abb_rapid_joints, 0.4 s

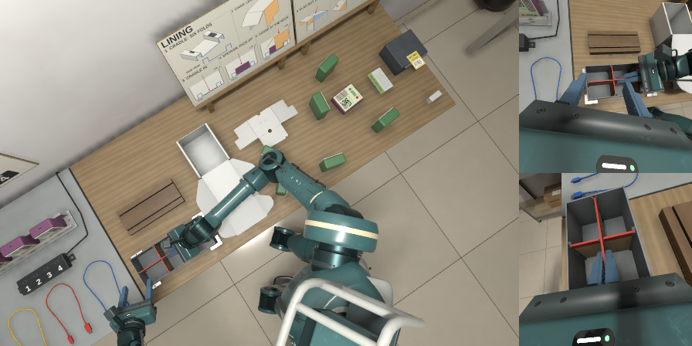R joints 43 31 -64 97 -141 45 16, 536 -22 57, 53 53 -66, 71 -71 0, 2. L joints 57 30 -44 92 -107 75 -17, 567 71 220, 32 -60 -74, -88 -47 0, 64. Torso joints 414. Base. Camera 255 -190 1267, 3 -14 -99, -98 -21 0
T_ROB_R: MoveAbsJ [42.9,30.7,-63.6,97.2,-141.0,45.0,15.8], vmax, fine, tool0;
T_ROB_R: g_MoveTo 2.1;
T_ROB_L: MoveAbsJ [57.3,29.9,-44.0,91.9,-107.4,75.0,-17.0], vmax, fine, tool0;
T_ROB_L: g_MoveTo 63.5;
Set_torso [413.9];
Set_base [0.0,0.0,0.0];

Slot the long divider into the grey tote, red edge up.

T_ROB_R: MoveAbsJ [42.5,31.0,-63.4,97.3,-141.0,44.2,15.7], vmax, fine, tool0;
T_ROB_R: g_MoveTo 14.1;
